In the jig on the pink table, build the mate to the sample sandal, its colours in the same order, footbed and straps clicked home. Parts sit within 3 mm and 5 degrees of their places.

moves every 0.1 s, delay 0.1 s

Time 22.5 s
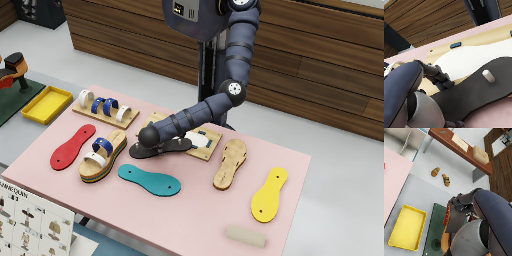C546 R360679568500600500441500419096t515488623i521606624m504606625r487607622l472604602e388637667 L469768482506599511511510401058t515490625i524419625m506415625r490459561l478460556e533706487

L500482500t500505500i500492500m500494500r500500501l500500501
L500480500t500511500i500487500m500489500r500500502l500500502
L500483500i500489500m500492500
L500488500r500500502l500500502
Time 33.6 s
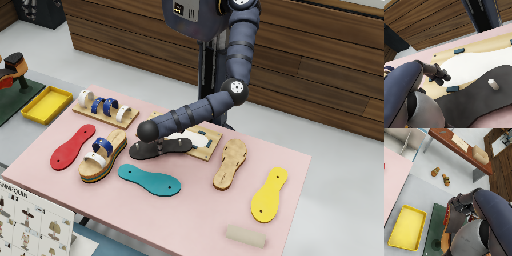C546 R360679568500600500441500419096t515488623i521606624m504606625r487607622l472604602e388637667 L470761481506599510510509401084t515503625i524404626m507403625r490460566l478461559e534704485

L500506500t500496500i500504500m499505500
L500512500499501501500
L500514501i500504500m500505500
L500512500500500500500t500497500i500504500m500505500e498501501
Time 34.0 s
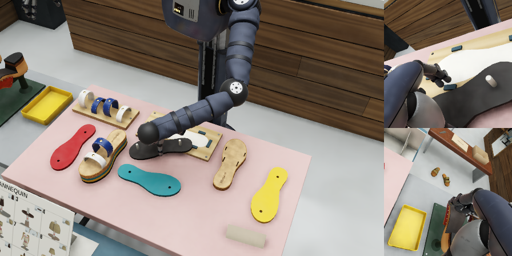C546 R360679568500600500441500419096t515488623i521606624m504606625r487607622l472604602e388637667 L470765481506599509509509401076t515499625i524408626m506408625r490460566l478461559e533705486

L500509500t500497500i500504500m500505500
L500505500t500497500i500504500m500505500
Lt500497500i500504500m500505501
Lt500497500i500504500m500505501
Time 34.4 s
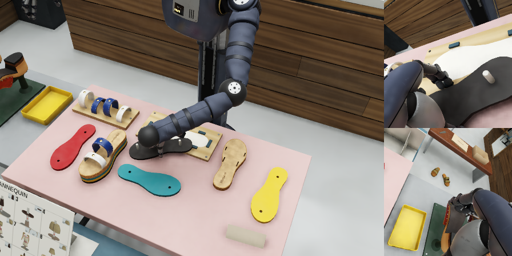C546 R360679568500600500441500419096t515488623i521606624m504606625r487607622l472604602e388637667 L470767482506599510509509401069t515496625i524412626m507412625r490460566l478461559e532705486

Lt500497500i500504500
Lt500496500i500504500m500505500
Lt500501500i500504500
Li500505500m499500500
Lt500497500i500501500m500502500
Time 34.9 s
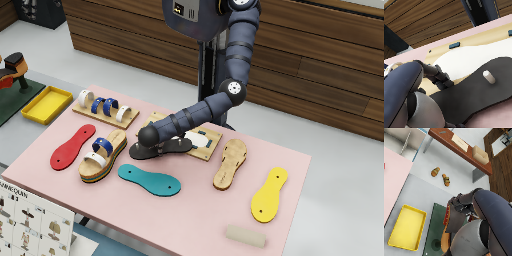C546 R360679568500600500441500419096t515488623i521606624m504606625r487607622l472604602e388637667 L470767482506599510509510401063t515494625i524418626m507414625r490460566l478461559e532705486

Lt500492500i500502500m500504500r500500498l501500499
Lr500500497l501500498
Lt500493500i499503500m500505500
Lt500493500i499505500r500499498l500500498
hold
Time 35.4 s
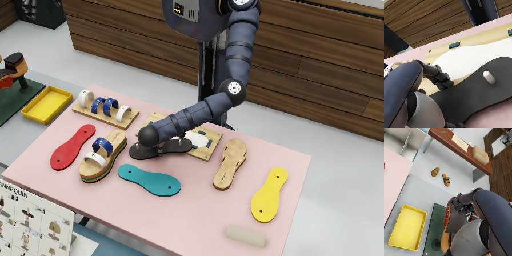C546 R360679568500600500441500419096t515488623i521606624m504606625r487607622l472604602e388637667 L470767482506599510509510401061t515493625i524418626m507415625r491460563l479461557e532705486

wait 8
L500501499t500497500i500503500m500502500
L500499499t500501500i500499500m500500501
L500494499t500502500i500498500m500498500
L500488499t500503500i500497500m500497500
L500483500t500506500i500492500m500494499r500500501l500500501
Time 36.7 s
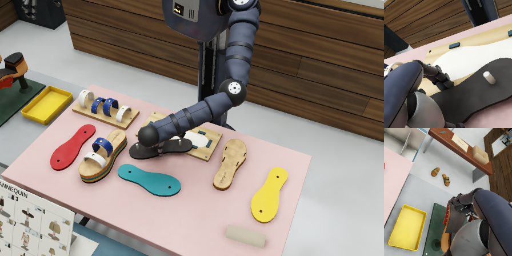C546 R360679568500600500441500419096t515488623i521606624m504606625r487607622l472604602e388637667 L470767481506599510509509401061t515492625i524418626m507415626r491459563l479461556e533705486

L501481501t500510500i500487500m500490500r500500502l500500502
L501484500t500508500
L500488499r499500502l500500502
L500493500
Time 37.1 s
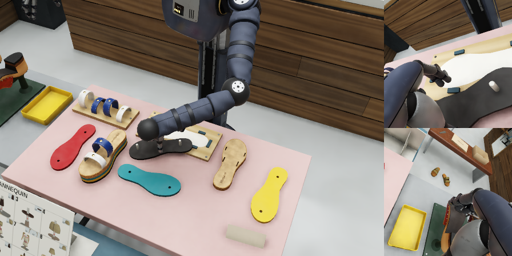C546 R360679568500600500441500419096t515488623i521606624m504606625r487607622l472604602e388637667 L470759481506599509509509401082t515502625i524406626m507405626r491459564l479461558e535703485

Lr500501501
hold
L500500500
hold
L499501500
L499504500
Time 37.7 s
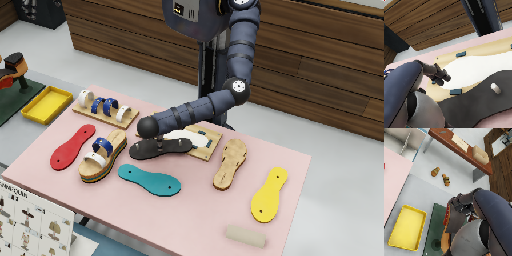C546 R360679568500600500441500419096t515488623i521606624m504606625r487607622l472604602e388637667 L470757481506599510509509401084t515503625i524404626m507404626r490460566l479461559e535702484

L500508500
L501511500
L500508500500500501500
hold
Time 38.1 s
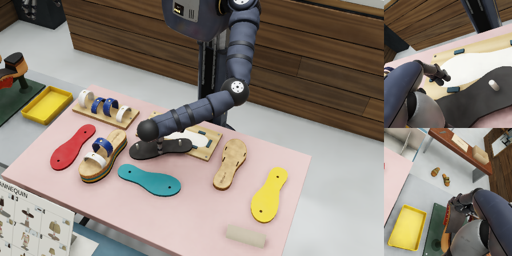C546 R360679568500600500441500419096t515488623i521606624m504606625r487607622l472604602e388637667 L470761481506599510509509401084t515503625i524404626m507404626r490460566l479461559e534703485

hold
hold
L501506500t500496500i500503500m499504500
L502512499500500499500
L501514500i500503500m500505500
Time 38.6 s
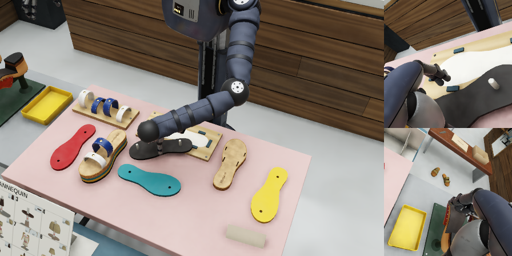C546 R360679568500600500441500419096t515488623i521606624m504606625r487607622l472604602e388637667 L470762481505599510509509401082t515502625i524405626m507405626r490460566l479461559e534704485

L500512500t500497500i500503500m500505500
L500509500t500497500i500503500m500505500
L500505500t500497500i500503500m500505500
Lt500497500i500503500m500505500
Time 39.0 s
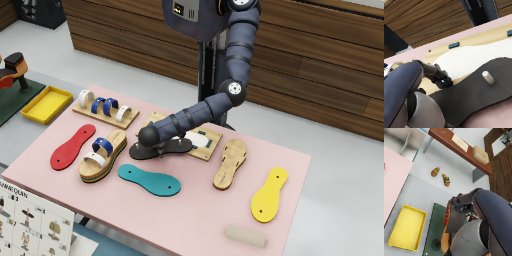C546 R360679568500600500441500419096t515488623i521606624m504606625r487607622l472604602e388637667 L470767481506599510509509401072t515498625i524409626m506411625r490460566l479461559e532706486

Lt500497500i500503500m500505500
Lt500497500i500503500m500505500
Lt500497499i500503499m500505500
Lt500497500i500503500m500500501
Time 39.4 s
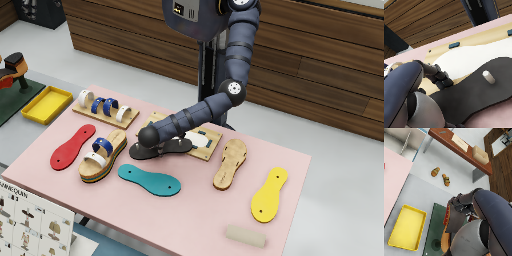C546 R360679568500600500441500419096t515488623i521606624m504606625r487607622l472604602e388637667 L470767481506599510509510401066t515494625i524413626m507413625r490460566l479461559e532706487

Lt500501500i500504500m500499500
Li500505500
hold
Li500505500
Li500505500
hold
Li500505500
hold
Lt500492500m500504500
Lt501483499i499508499m500508499r500500497l500500497
Lt501476498i499512499m499512499l501500497
Lt501481499i499511499m499509499r500500497
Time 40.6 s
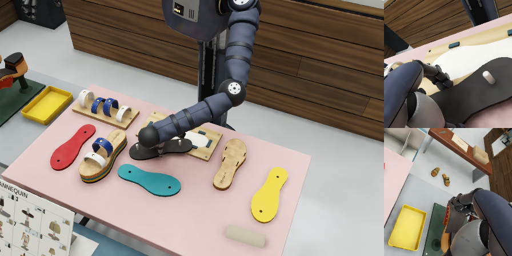C546 R360679568500600500441500419096t515488623i521606624m504606625r487607622l472604602e388637667 L470768481506599510509510401061t515492624i524419625m507415625r490460565l478461559e532706487

Lt500486499i499510499r500500497l501499498
Lt500493500i500506500m500505500l500500498
Lt500495500m500504500r500499498l500499498
hold
Lr499499500l500500501
hold
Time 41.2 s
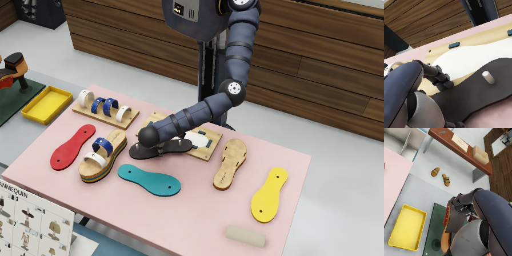C546 R360679568500600500441500419096t515488623i521606624m504606625r487607622l472604602e388637667 L470767481506599510509510401057t515491625i524420626m506416625r490459561l479460555e532706487

hold
Lt500493499m500504499r500500501
hold
Lm500505499
Lt500493500i499507499
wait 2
Lt500496500i500503500m500502500
L501499499t500500499i500499500m500499500
L501494499t500501500i500498500m500498500
L500489499t500503500i500496500m500497500
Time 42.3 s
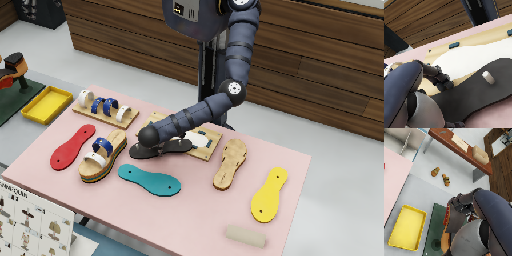C546 R360679568500600500441500419096t515488623i521606624m504606625r487607622l472604602e388637667 L470767481506599510509509401057t515491624i524421625m506417625r490459562l478460556e532706487

L500483500t500506500i500491500m500494500r500500501l500500501e503491495
L500480500t500512500i500484500m500487500r500500502l500500502
L500483500t500510500i500487500m500490500
L500488500t500506500r500500502l500500502
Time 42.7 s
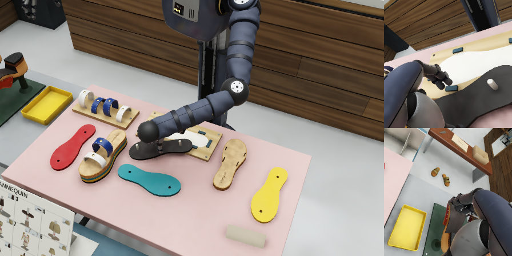C546 R360679568500600500441500419096t515488623i521606624m504606625r487607622l472604602e388637667 L470761481506599510509509401072t515497624i524411626m506410625r490459563l478460557e534703485

L500493500r500500502
Lr500500502
hold
Ll501501501
hold
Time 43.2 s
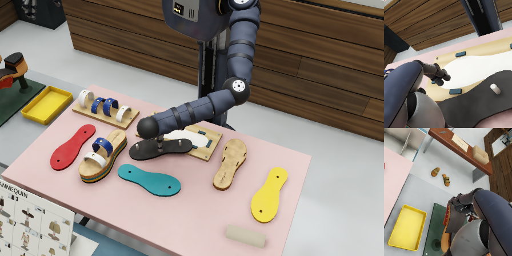C546 R360679568500600500441500419096t515488623i521606624m504606625r487607622l472604602e388637667 L470757481506599510509509401084t515503624i524404625m506404625r490459566l478460559e535702484

L500502500
L499504499
L499508499
L500510500
L501508500
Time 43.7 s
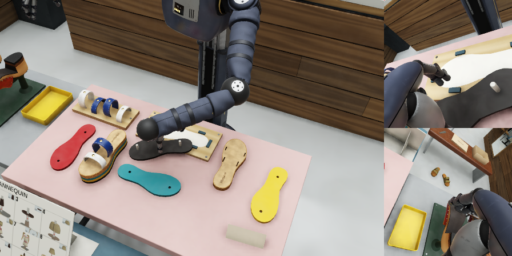C546 R360679568500600500441500419096t515488623i521606624m504606625r487607622l472604602e388637667 L470759481506599510509509401084t515503624i524404625m506404625r490459566l479461560e534702485

hold
hold
hold
L500505500499500501500t500494500i500505500m500505500
L500511500
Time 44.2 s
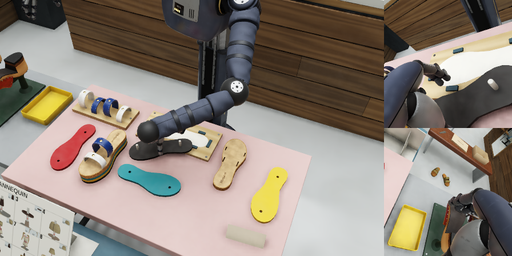C546 R360679568500600500441500419096t515488623i521606624m504606625r487607622l472604602e388637667 L470761481506599510509509401084t515503624i524404625m506404625r490459566l479461560e534703485

L500514500t500494500i500505500m500505500
L500513500t500495500i500505500m500505500
L500509500t500495500i500505500m500505500
L500505500t500495500i500505500m500505500
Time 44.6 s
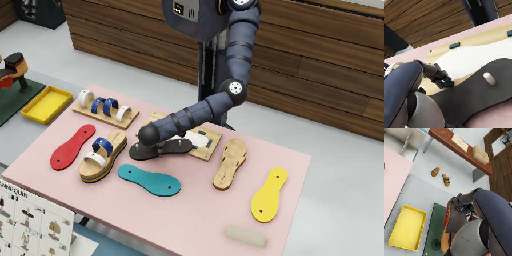C546 R360679568500600500441500419096t515488623i521606624m504606625r487607622l472604602e388637667 L470767481505599509509509401071t515496624i524410625m506410625r490459566l479461560e533705486

Lt500495500i500505500m500501500
Lt501500500i500505500
Li500505500
Li500505500
Li500505500
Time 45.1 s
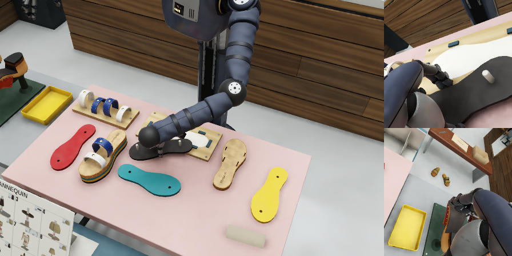C546 R360679568500600500441500419096t515488623i521606624m504606625r487607622l472604602e388637667 L470768481505599509509509401064t516493624i524416625m506412625r490459566l479461560e532705487

L500502499i500505500
Lt499500500i500505500
hold
Li499501500
Lt500490500i499504500m500504500l500500499
Lt501481499i499509500m500509499r500500497l500500497
Lt501476497i499513499m500512498l501500497
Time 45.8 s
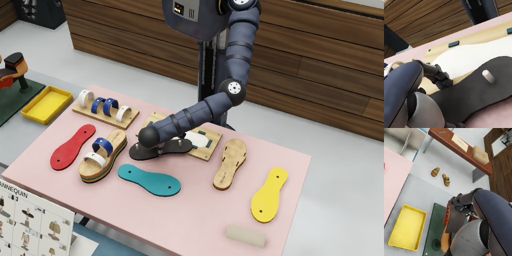C546 R360679568500600500441500419096t515488623i521606624m504606625r487607622l472604602e388637667 L470768481505599510509509401062t515491624i524416625m506413625r490459566l479461559e532705487

Lt500484499i499510500m500509499r500500497
Lt500491499i499507499m499507499r500500497l501499498
Lt500495500i499505500m499505500
Lr500499498l500499499
hold
Lt500493500i500506500r500500501
hold
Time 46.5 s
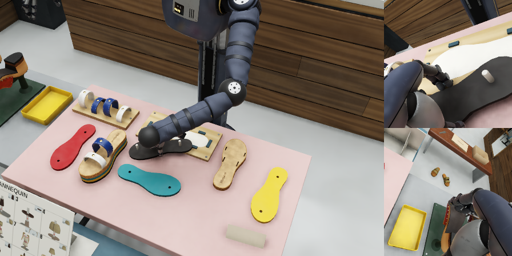C546 R360679568500600500441500419096t515488623i521606624m504606625r487607622l472604602e388637667 L470767481505599510509509401058t515490624i524418625m506415625r490459561l479460555e532705487

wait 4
L501501499t500497500i500503500m500502500
L501499499t500501500i499500500m500499500
L501494499t500502500i500498500m500498500
L500488500t500503500i500496500m500497500
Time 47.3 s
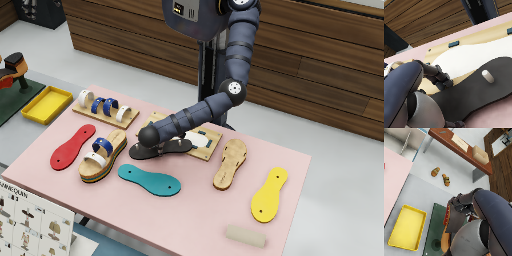C546 R360679568500600500441500419096t515488623i521606624m504606625r487607622l472604602e388637667 L470767481505599509509509401059t515490625i524418626m506414626r490459562l479460555e532705486

L500483500t500507500i500492500m500494500r500500501l500500501
L500481500t500512500i500487500m500490500r500500502l500500502
L500483500m500493500
L500488500r500500502l500500502
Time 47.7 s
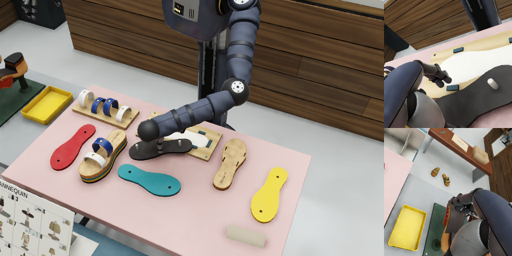C546 R360679568500600500441500419096t515488623i521606624m504606625r487607622l472604602e388637667 L470760480505599509509508401078t515499625i524407626m506406626r490459563l479460557e534703485

L500493500r500500502
hold
Lr500500502l500501501
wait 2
L500502500l501500501
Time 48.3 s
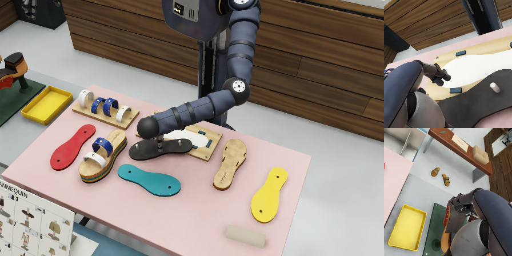C546 R360679568500600500441500419096t515488623i521606624m504606625r487607622l472604602e388637667 L470757480505599509509508401084t515503625i524404626m506404626r490459566l478461559e535702484

L500504501500499499500
L500509501e499500500
L500511500
L500507500
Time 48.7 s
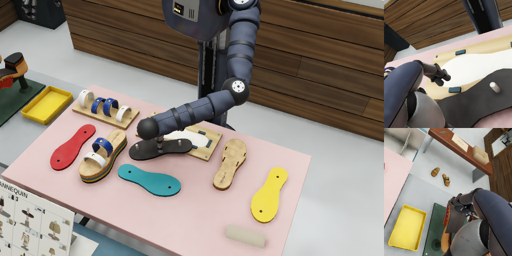C546 R360679568500600500441500419096t515488623i521606624m504606625r487607622l472604602e388637667 L470759481506599509510508401084t515503625i524404626m506404626r490459566l479461560e534702485

hold
hold
hold
L500506499t500496500i500504500m500504500
